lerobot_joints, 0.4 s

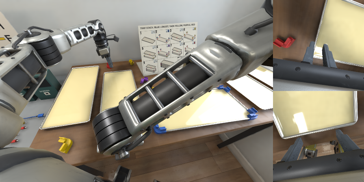R joints 110 -14 -107 120 -94 64 107, 206 97 913, 16 8 -98, 46 -89 0, 86. L joints 91 35 -93 38 -78 86 -58, 603 348 955, 5 -17 -98, -87 -49 4, 21. Torso joints 406. Base. Camera 117 24 1281, 67 21 -71, 29 -96 0
{"right_j1.pos": 110.5, "right_j2.pos": -14.5, "right_j3.pos": -106.9, "right_j4.pos": 119.9, "right_j5.pos": -93.9, "right_j6.pos": 64.2, "right_j7.pos": 107.2, "right_grip.pos": 78, "left_j1.pos": 91.2, "left_j2.pos": 35.4, "left_j3.pos": -93.1, "left_j4.pos": 38.4, "left_j5.pos": -77.9, "left_j6.pos": 85.9, "left_j7.pos": -57.8, "left_grip.pos": 19, "t1.pos": 405.8, "forward.pos": 0.0, "left.pos": 0.0, "turn_left.pos": 0.0}

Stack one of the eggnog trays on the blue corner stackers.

{"right_j1.pos": 109.5, "right_j2.pos": -16.0, "right_j3.pos": -110.0, "right_j4.pos": 119.2, "right_j5.pos": -96.3, "right_j6.pos": 62.0, "right_j7.pos": 108.7, "right_grip.pos": 78, "left_j1.pos": 86.5, "left_j2.pos": 31.5, "left_j3.pos": -88.8, "left_j4.pos": 30.5, "left_j5.pos": -72.9, "left_j6.pos": 82.2, "left_j7.pos": -64.1, "left_grip.pos": 19, "t1.pos": 406.0, "forward.pos": -0.1, "left.pos": 0.0, "turn_left.pos": 0.0}
